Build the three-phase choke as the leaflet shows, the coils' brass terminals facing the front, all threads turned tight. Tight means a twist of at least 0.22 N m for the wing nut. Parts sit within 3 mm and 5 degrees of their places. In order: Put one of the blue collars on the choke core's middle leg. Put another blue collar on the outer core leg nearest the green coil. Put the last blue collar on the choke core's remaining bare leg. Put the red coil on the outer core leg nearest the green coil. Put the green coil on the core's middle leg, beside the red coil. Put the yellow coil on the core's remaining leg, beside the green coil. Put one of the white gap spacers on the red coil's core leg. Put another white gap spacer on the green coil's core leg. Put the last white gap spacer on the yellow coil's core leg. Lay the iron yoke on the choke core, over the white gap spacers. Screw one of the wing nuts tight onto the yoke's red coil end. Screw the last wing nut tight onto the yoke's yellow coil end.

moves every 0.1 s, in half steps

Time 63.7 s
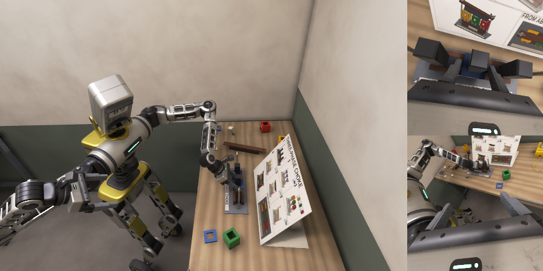C539 R415651368565558548552513415110e323665341 L526734437565576495493500400061e495668507

L455452495500506500500
L442450484499514502517
L442468456499532502500
L450496429502550501500e503490479
L456510414502560501500e504494477
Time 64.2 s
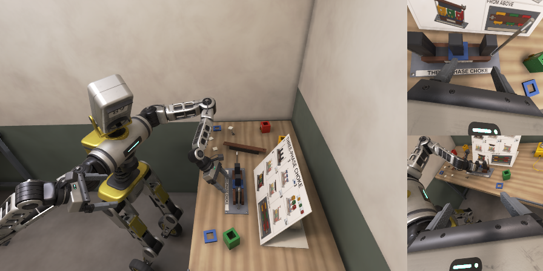C539 R415651368565558548552513415110e323665341 L512727426561576477465500406078e495663506

L457514412500562500500e503500474
L457514417499562502500e501502473
L457514417501562503500
L455514416501562503500
L454514418500560500500e500498459
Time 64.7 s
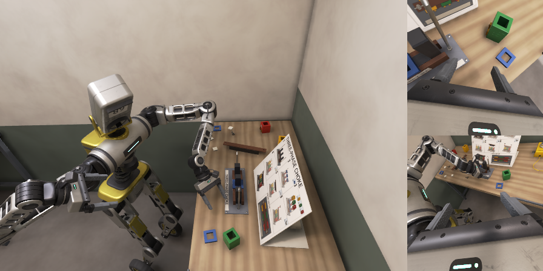C539 R415651368565558548552513415110e323665341 L500731403537577449419500441078e495663498

L453514419500560500500e498492453
L455514420500560500500e496488450
L460522423499554502500
L468528425500544500500
L482532442500528500500
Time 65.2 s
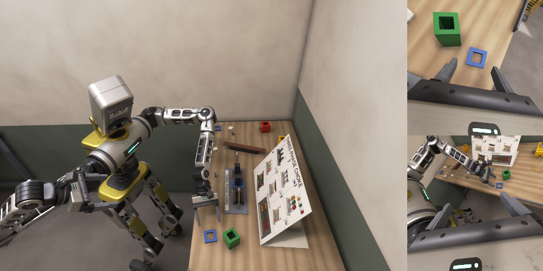C539 R415651368565558548551513415110e324666341 L490736382510578438401500485078e494662482

L495532463
L502520483
hold
hold
L499500502
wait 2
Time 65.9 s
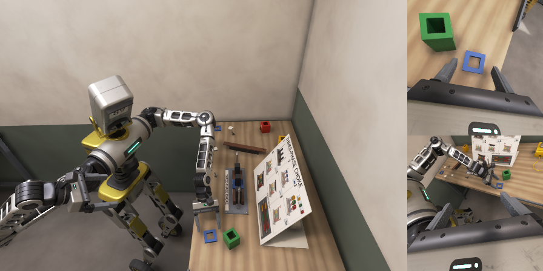C539 R415651368565558548552513415110e324666341 L490740378508578437401500487078e493665477

L500512500
L502522501500500500492e499510490
L502528501
L503524499
L500518500
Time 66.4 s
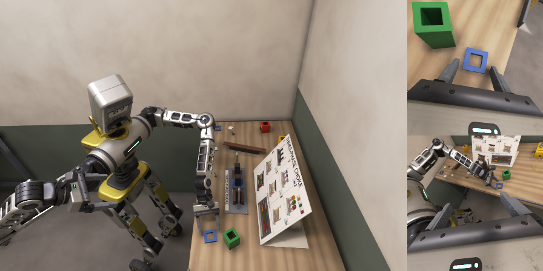C539 R415651368565558548552512415110e323665341 L490745379508578437401500487070e492668476

hold
hold
L500500500500500500460
L500500500500500500460
L500500500500500500460
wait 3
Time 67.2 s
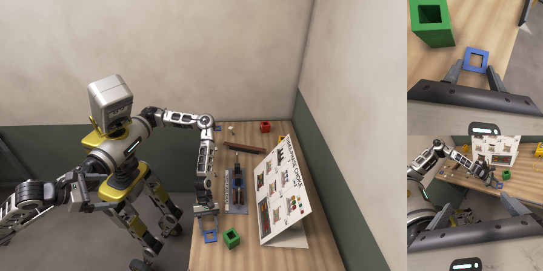C539 R415651368565558548552513415110e323665341 L490746378508578437401500487053e492669476

L500500500500500500460
L500500500500500500490
L500500500500500500490
L500500500500500500490
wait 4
L500482500
L502460501500498500500
L508436507500490500500
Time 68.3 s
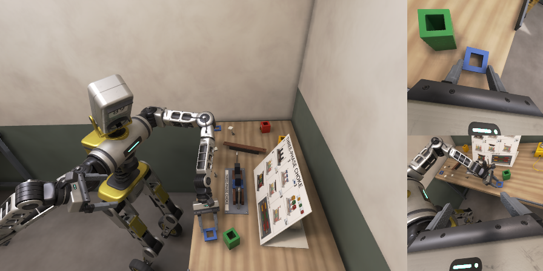C539 R415651368565558548552513415110e323665341 L491740379509578438401500485053e493666477

L515422515502480501500e502446522
L527418529502464501500
L537422541500450500500
L543426547500442500500
L543428547500440500500
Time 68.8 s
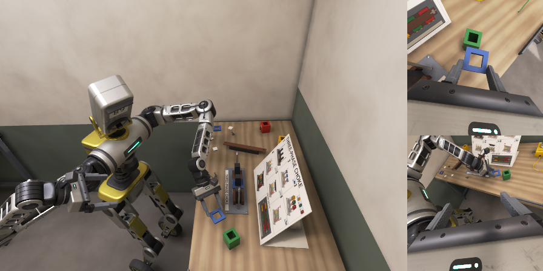C539 R415651368565558548552513415110e323665341 L499719388533578447415499447053e493654484

L542428548501440498500e491452511
L543428551501440498500e489450508
L544438556500440500500e490458510
L549450564502440501500e491468511
L554460571502442501500e492474514
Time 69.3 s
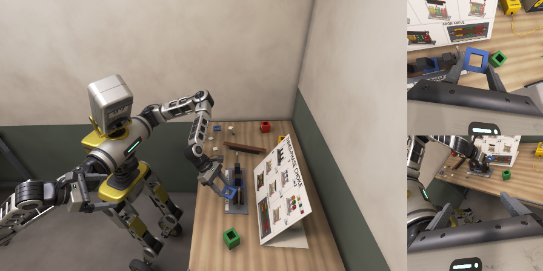C539 R415651368565558548552513415110e323665341 L512702404556578472456500410053e491643488

L555470574500442500500e496482516
L551496569500446500500e499494511
L542522560500454500500
L526554535501474498500
L509574512
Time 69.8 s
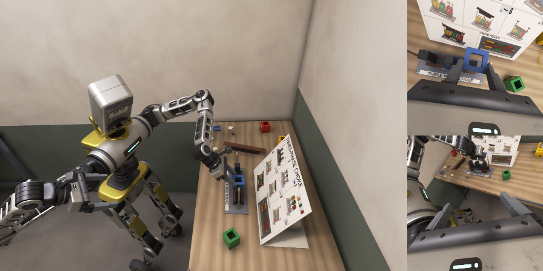C539 R415651368565558548552513415110e323665341 L522708418563578495493500400053e491643490

L500570500500498500500
L498550499
L498526499
hold
hold
hold
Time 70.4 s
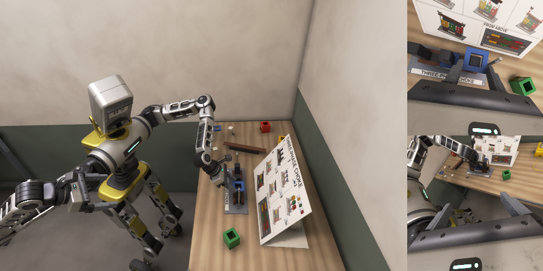C539 R415651368565558548552513415110e323665341 L522717418563578496493500400053e493649488

hold
L502508501500502500500
L504516500
L503520499
L501518498
L500522500
